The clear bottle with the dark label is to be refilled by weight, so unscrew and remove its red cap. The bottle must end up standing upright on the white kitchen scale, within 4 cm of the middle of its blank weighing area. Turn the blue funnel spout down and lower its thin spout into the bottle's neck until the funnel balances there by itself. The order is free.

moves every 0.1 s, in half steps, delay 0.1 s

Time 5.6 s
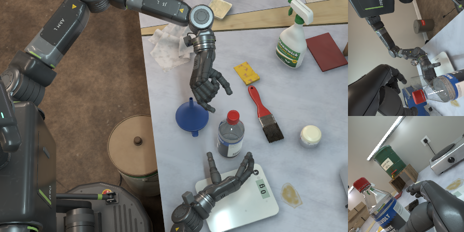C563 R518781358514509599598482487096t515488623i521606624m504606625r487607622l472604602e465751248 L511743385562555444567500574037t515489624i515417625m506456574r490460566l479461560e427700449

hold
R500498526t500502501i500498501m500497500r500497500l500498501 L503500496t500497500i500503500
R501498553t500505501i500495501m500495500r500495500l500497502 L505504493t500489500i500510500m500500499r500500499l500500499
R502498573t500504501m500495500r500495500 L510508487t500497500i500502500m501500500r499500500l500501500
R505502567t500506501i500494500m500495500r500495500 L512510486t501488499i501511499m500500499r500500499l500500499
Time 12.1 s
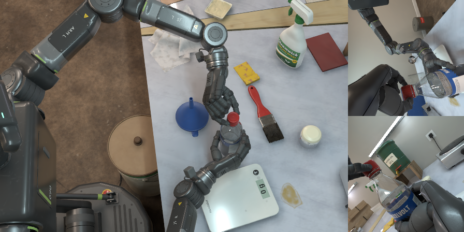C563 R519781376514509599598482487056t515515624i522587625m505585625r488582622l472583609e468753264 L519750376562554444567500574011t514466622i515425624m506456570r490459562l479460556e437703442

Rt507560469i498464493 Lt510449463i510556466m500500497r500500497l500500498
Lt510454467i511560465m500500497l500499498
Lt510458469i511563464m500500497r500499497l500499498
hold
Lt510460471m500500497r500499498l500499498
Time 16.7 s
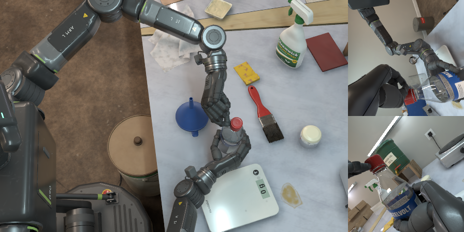C563 R520781376514509599598485487055t519515624i522586625m505584625r488581621l472583609e469753265 L518750373562554443567501574000t516440615i516436622m506455570r490460561l479461556e437703441

R501500496499500496500 L495492505t503488490i505531486m500501500r500499500
R498500498497500495500 L492488513t500521507i501504501m500500502r500500503l500500502
R498500498493500495500 L489484523t498546509i499482504r500500504
R496500497489500494500t497559469i499464493 L488482527t498544507i498477503m500500502r500500504
R497500495485500492500 L486480526t498535503m500500502r500500502l500500502
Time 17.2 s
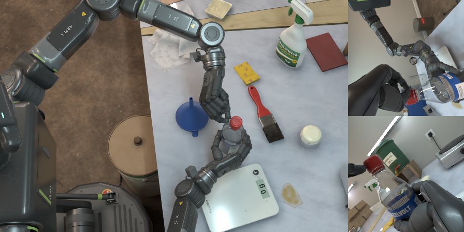C563 R520781376514512598598483488055t516515624i522586625m505584625r488582621l472583609e469751265 L516747377562554443567501574024t515478624i516423626m506455571r490460564l479461557e434702444

R501502494483500492500 L487482522t500512500i500494499m500501503r500500502
R503504492483500494500 L490486517m500501503l500500502
R503504492485500494500i500466493e510472503 L494492511t500499500
R503506492489502494500e511472508
R501506494491500495500e509476509 L498496500
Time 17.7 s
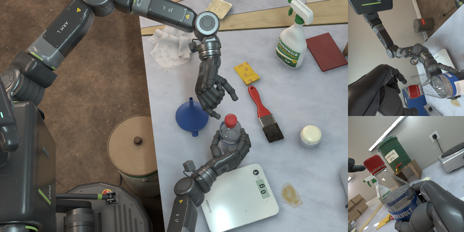C563 R519781377514521597597478491055t516515624i522585625m505584625r488582621l472583609e471746265 L514745381562554443567501574038t515490624i515417625m506457574r490460566l479461559e431701446

hold
hold
Ri498468494r500489499
R501506492
hold
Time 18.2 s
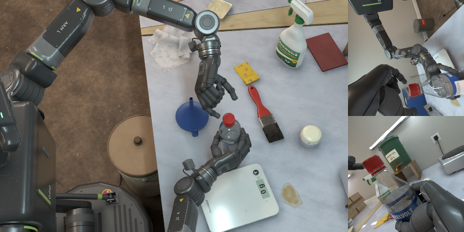C563 R520781376514523596597477491055t514515624i523585625m505585625r488583621l472583609e472744266 L514745382562554443567501574038t515490624i515417625m506457574r490460566l479461559e431701446

Rt498534491i499483499m500489499r500494499
Rt501500500i501500500m500499500r500499500
Rt501499500i500501500m500501500r500501500l500501500
Rt500499500i500501500m500501500r500501500l500502500
Rt498500499i500501500m500501500r500501500l500503500
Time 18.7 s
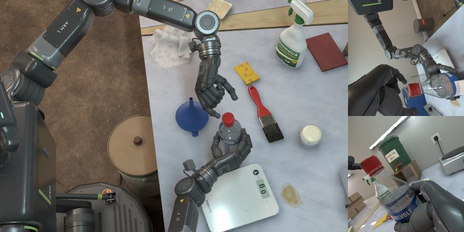C563 R520782376515524596597476491062t516511624i523588625m505587625r488585621l472583609e472744265 L515745382562554443567501574038t515490624i515417625m506457574r490460566l479461559e431701446

Rt499500499i500501500m500501500r500502500l500503500
Rt499494499i499507500m500507500r500508500l501505500
Rt499487500i498513500m499514500r500515500l501508498 L498498498
Rt500482500i497515498m499519499r500514500l500511496
Rt501485500i497514496m499512500r499513500l499513494
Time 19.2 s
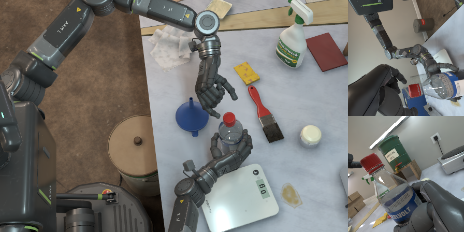C563 R520782376515524596597476491091t514497624i522603625m504602625r488600622l473592608e472744265 L515745382562554443567501574038t515490624i515417625m506457574r490460566l479461559e431701446

Rt501490499i498509496m500504500
Rt500496499
Ri500499500
Ri501495502l500501499
Ri501493503
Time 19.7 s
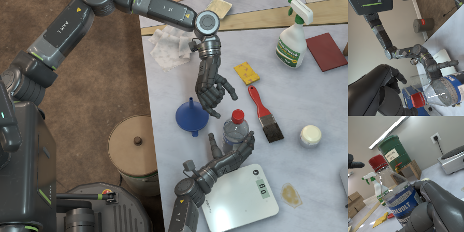C563 R520782376515524596597476491096t515487623i519612621m504607625r487607622l472604603e472744265 L515745382562554443567501574038t515490624i515417625m506457574r490460566l479461559e431701446

Ri501491503
Ri501490503
Ri500491503
Ri500492502
Ri500492502
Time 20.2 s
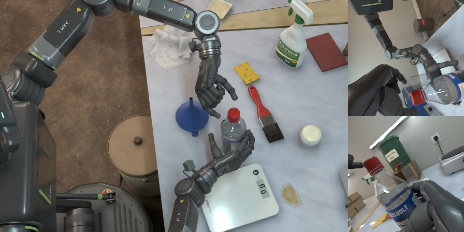C563 R520782376515524596597476491096t515487623i521600625m504607625r487607622l472601604e472744265 L515745382562554443567501574038t515490624i515417625m506457574r490460566l479461559e431701446

hold
Ri500495501
hold
hold
hold
